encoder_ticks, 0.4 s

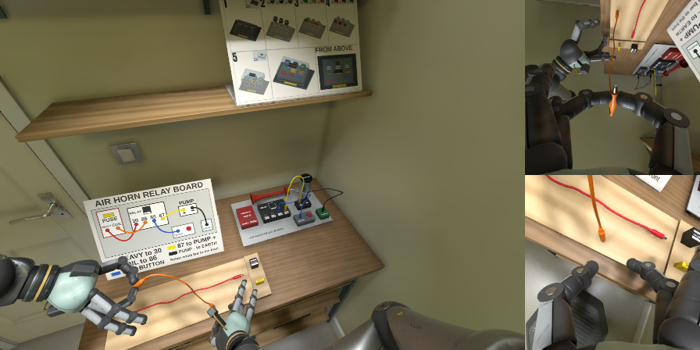R joints 27 18 -107 110 73 -65 83, 370 56 68, 66 24 -72, 57 -78 26, 35, tips 0 -27 145, 23 101 131, 0 26 147, -23 103 129. L joints 67 90 -79 130 -45 23 -37, 390 224 292, 11 -72 -68, 99 14 0, 4, tips 0 13 129, 23 -77 145, 0 -8 131, -23 -77 145. Torso joints 905. Base. Camera 137 -13 792, 75 -14 -64, -18 -98 0
2355,2253,832,3297,2882,1306,2992,35,0,-27,145,23,101,131,0,26,147,-23,103,129,2806,3070,1153,3524,1541,2312,1623,4,0,13,129,23,-77,145,0,-8,131,-23,-77,145,905,0,0,2048

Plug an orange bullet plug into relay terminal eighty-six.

2355,2252,831,3297,2883,1306,2991,36,0,-28,145,23,103,129,0,26,147,-23,103,129,2812,3058,1162,3536,1539,2302,1647,0,0,9,126,23,-77,145,0,-1,127,-23,-77,145,905,0,0,2048
